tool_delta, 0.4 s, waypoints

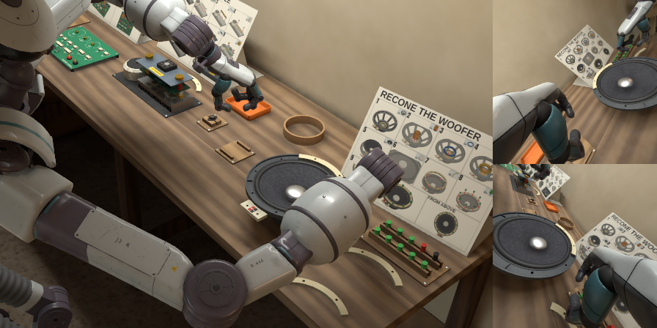R 306 1053 1199, 0 100 0, 18 0 98, 16, tips 24 33 134, 26 84 135, 9 54 92. L 4 964 1519, 0 100 0, -98 0 -18, 15, tips 24 -33 133, 26 -84 135, 8 -54 93. Base. Camera 1172, 2 60 80, 100 -3 0

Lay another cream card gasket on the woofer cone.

R497489621501500498501t500500500i500500500m500500500 L500500500500500500501t500500500i500500500m500500500 B500500500
